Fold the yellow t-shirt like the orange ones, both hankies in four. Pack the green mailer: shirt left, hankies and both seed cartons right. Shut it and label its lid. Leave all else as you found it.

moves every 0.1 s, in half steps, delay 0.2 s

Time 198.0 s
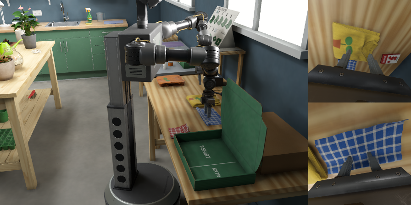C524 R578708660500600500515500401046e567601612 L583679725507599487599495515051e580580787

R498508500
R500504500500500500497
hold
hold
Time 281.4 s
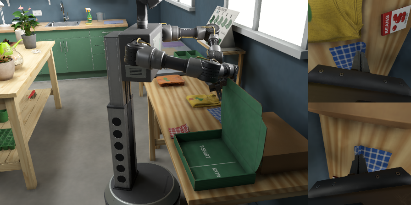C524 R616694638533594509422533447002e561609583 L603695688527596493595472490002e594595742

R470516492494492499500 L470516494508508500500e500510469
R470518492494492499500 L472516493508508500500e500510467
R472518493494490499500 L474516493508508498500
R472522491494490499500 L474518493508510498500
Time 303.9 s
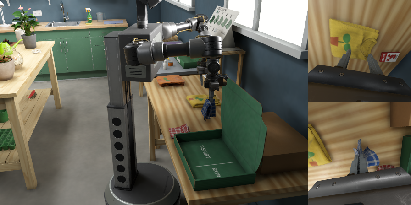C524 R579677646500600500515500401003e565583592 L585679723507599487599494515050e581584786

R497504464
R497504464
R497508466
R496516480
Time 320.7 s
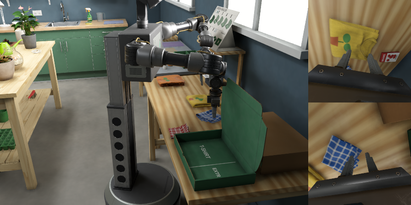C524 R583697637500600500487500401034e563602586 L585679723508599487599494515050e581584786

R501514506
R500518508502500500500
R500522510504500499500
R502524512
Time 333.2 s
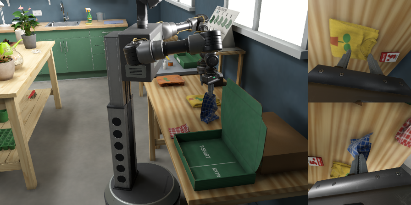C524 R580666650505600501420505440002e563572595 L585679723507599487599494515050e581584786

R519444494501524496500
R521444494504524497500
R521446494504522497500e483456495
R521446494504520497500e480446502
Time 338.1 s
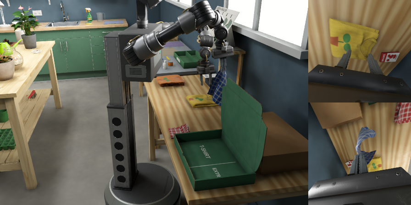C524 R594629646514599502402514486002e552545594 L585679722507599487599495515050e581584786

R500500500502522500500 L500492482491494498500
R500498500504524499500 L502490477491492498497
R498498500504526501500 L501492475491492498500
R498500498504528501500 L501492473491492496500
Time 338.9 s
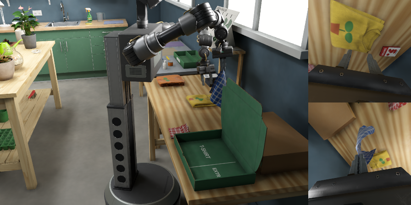C524 R594629646514599502403513520002e553547593 L586676714513596477596493525047e581585785

R500500500504528499500 L502492477489492496500
R498498500504528501500 L502492477491492496500
R498500500504528501500 L503490475491492496500
R500500498504526501500e498498500 L505492473491492498497
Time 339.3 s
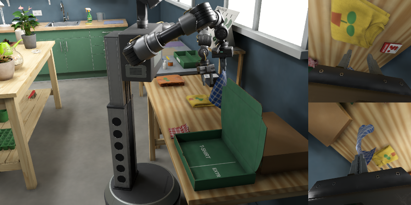C524 R594629646514599502409512539002e553547593 L587674709517594471595493532047e582586785

R500500498504526499500e495490503 L505492473489492498500
R500498500504528499500e493486506 L504492471489492496500
R498500502504528501500 L503490465487490495500
R500500500504528501500 L505490456487486495500
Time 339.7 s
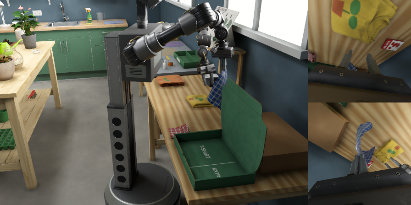C524 R594629645514599502418510556002e552546594 L588673703521592466592493538044e583587783

R500500498504526501500 L509492451485486497500e516506470
R502500498504526501500 L510492449485486497500e514506471
R500500500504528501500 L510492451485486495497e514510471
R498500500504528499500 L509492453485486495500e514514471
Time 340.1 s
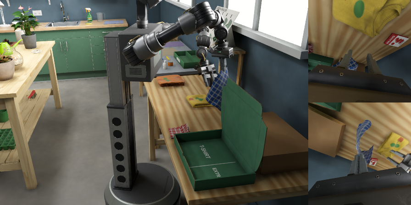C524 R594629646514599502431508572002e553546593 L589671694527587459588495547044e585588778

R498498500502526500500 L509494455485486495500e514516471
R500498500502526502500 L509494455485486495500e514516471
R500500500504524501500 L508494458487488495500e510514469
R500502500504520499500 L507494464489490496500e511510473
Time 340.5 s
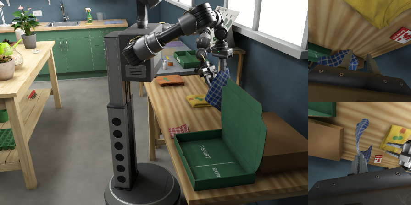C524 R594629646514599502446506584002e553547593 L591669684534582454583497556041e588591771

R500500500502514500500 L505496474491492498500
R500498500500510500500 L503496483494494499500
R498500500500506500500 L500498492
hold
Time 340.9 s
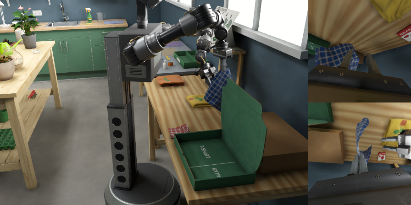C524 R594629646514599502457504590002e554548593 L592668678539577450579500562041e590592767

R500500500
hold
hold
hold
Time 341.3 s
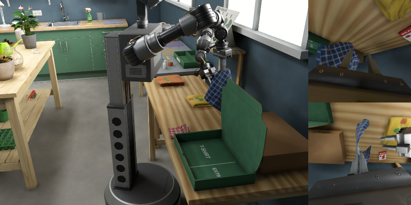C524 R594629646514599502459504591002e554548593 L593668677540577450578500562041e590592766

hold
hold
hold
hold
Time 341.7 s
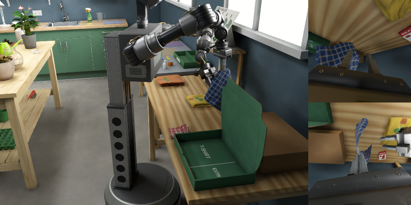C524 R594629646514599502459504591002e554548593 L592668677540577450578500562041e590592766

hold
hold
hold
hold
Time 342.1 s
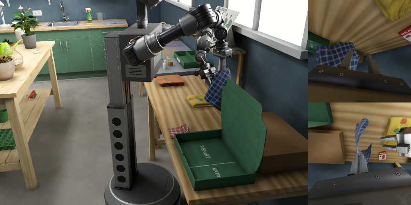C524 R594629646514599502459504591002e554548593 L592668677540577450578500562041e590592766

hold
hold
hold
hold
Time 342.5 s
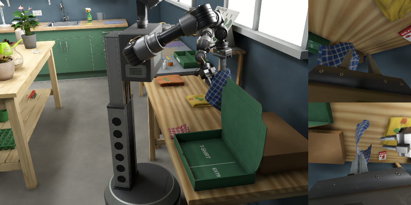C524 R594629646514599502459504591002e554548593 L592668677540577450578500562041e590592766

hold
hold
hold
hold
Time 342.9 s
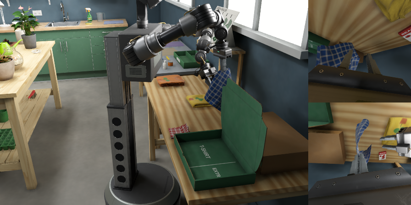C524 R594629646514599502459504591002e554548593 L592668677540577450578500562041e590592766

hold
hold
L501500496
L503498493500498500500
L502498489500494500500
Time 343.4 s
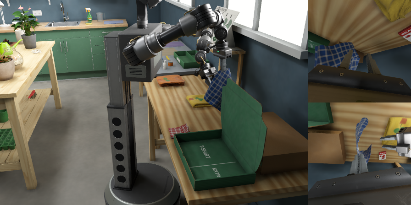C524 R594629646514599502459504591002e554548593 L593668677540577450578500562041e590592766

L503496485500492500500
L506496478502492500500
L507496476502492502500
L507496476502490502500
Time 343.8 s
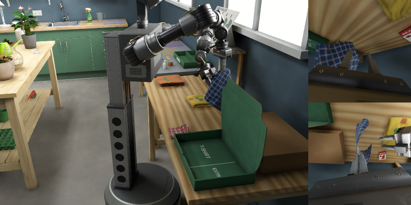C524 R594629646514599502459504591002e554548593 L593668674541577452576500565041e591590760

L507496476502488502500
L509498476502490502500
L511500475502492502500
L514502479
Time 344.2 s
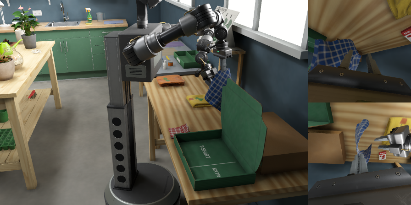C524 R594629646514599502459504591002e554548593 L595667669544578456571500571041e593587749

L516502480
L519504482
L519504482e500504492
L515504485e499502494
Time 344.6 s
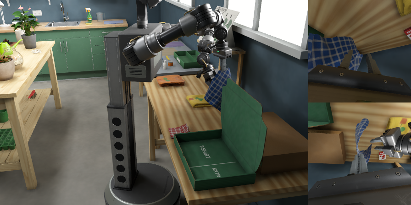C524 R594629646514599502459504591002e554548593 L598668665545579458569500573041e593587745

L514504489e499500496
L511504492e500504498
R500498500 L507502493
hold
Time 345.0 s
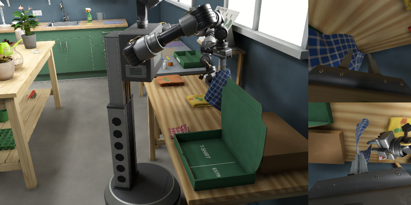C524 R594629646514599502459504591002e554548593 L601669662545579458569500572041e593588744

L502498500
hold
hold
hold
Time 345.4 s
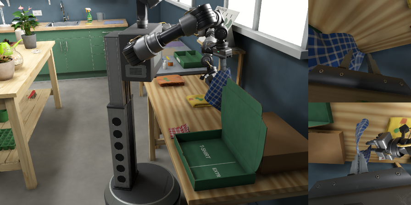C524 R594629646514599502459504591002e554548593 L602669661545579458569500572041e593588744

hold
L500500500500500500489
hold
hold
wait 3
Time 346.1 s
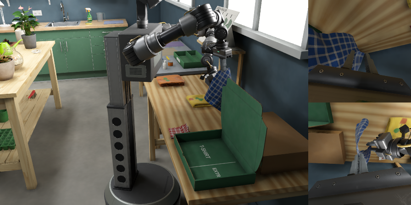C524 R594629646514599502459504591002e554548593 L602669661545579458569500572030e593588744

L500500500500500500490
hold
hold
hold
L498500500500500500490
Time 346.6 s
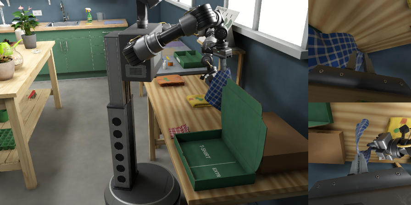C524 R594629646514599502459504591002e554548593 L602669661545579458569500572020e593588744

hold
hold
hold
L500500500500500500495
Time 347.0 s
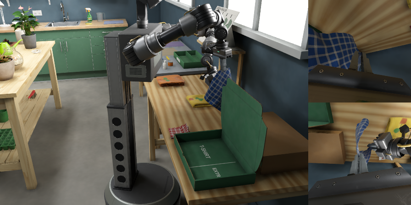C524 R594629646514599502459504591002e554548593 L602669661545579458569500572010e593588744

L500500500500500500495
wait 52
R500500500500496500500 L498498502502502500500
R500502498502492500500 L497496505504504501500
R502504498502488500500 L495494507506506501500
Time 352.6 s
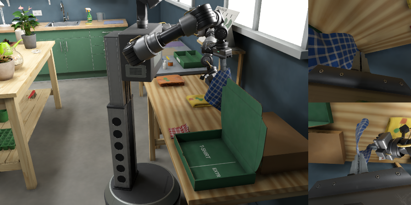C524 R594629646514599502458504591002e554548593 L602669661544579458569500572002e593588744

R501506496502484500500 L496494509506508501500
R501510496502478500500 L495492513509510502500
R501510496502474498500e497502486 L493490518513512504500
R503510495502472498500e495500487 L493490518513514504500
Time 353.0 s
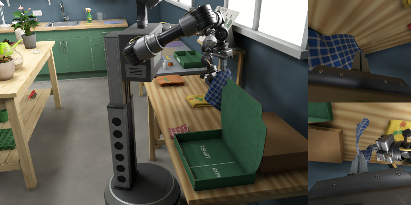C524 R595630645514599504450503586002e554549590 L601668663542581459573497569002e593585745

R503510495502472498500 L491490518513514504500
R501510496502472500500 L491490518513514504500
R501510496502472500500 L493490518515514501500
R503510495502472498500 L493490518515514501500
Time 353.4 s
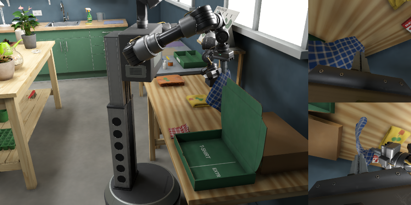C524 R595633644514599508433503574002e553550588 L600666667536585463579493561002e592581746

R503512493502472498500 L491488516513514504500
R501510496502472498500 L491488516513514504500
R501510496502472498500 L491490518513514504500
R501512496504472497500 L493488518513514504500
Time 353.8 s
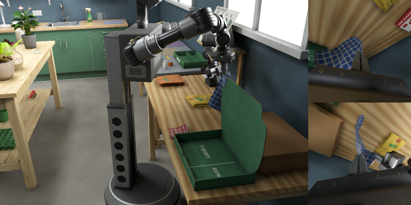C524 R596635643513598512420503560002e553552585 L598664670531589468585489552002e592576747

R501514496504472497500 L493488516513512504500
R503516493504472497500 L493486516515512503500
R503520495503472495500 L491486516515512503500
R503522495505474495500e499512484 L489486516515512503500
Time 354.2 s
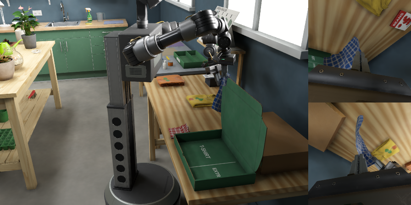C524 R596638642512598516409504542002e553554581 L597661674526593474590487542002e591572746

R503522495505474495500 L489486516515510505500
R503522495505472495500 L491486516513510505500e494474489
R501524496505472493500 L493484516513512505500e492470489
R501524496505472493500 L491484516515512505500e494476489
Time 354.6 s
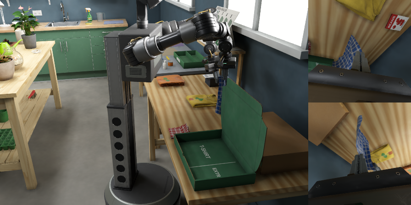C524 R597642641511597522403506524002e553557578 L595658677522596482593485534002e590567745

R501522496505474495500 L491484516515512503500e493478487
R503522495505472495500 L491484514515512503500
R503522495505474495500 L491484516513510505500
R501520496503476495500 L493486514513508505500
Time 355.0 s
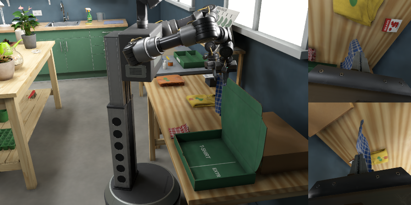C524 R597646640511596527401509507002e553560575 L593655680518598489596485525002e589563743

R501516496503480495500 L494488511511508504500
R500512498503486495500 L493492507509506502500
R500508498502490498500 L495494505506504501500
hold
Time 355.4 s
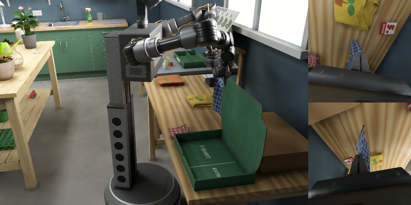C524 R598651639509594531401513489002e553564572 L592652683514599497598486517002e587559740

R500500500500498500500 L500498502
hold
hold
R500500500
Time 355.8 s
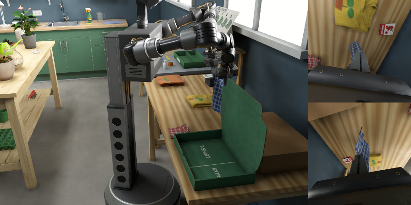C524 R598652639509594532402514486002e553564572 L591652684514599499598486515002e587558739

hold
hold
hold
hold
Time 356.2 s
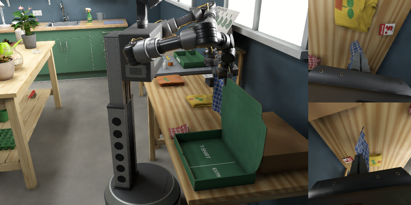C524 R598652639509594532402514486002e554564572 L591652684514599499598486515002e587558740

hold
hold
hold
hold
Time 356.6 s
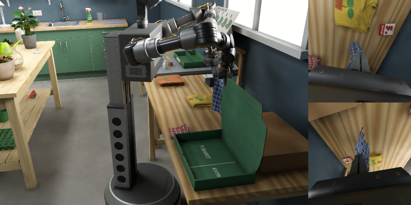C524 R598652639509594532402514486002e554564572 L591652684514599499598486515002e587558740

hold
hold
hold
hold
